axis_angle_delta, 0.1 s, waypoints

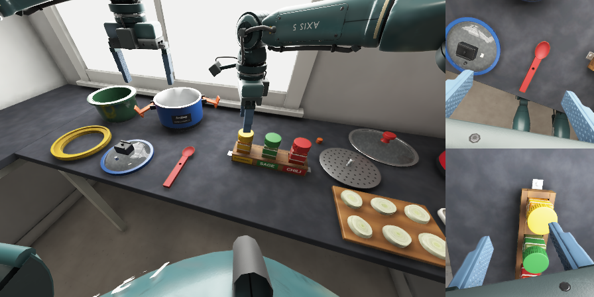R 520 -5 182, 0 0 -100, 99 13 0, 70. L 540 262 280, 0 0 -100, 0 -100 0, 110. Base. Camera 112 10 440, 73 9 -67, 12 -99 0

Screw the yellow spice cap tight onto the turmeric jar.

right position: -2.9 0.5 2.8; rotation: -0.35 0.92 -0.17 0.3; gripper: 8.2
left position: 0.0 0.0 0.0; rotation: -0.81 0.58 -0.06 0.4
base: -0.1 0.0 0.0
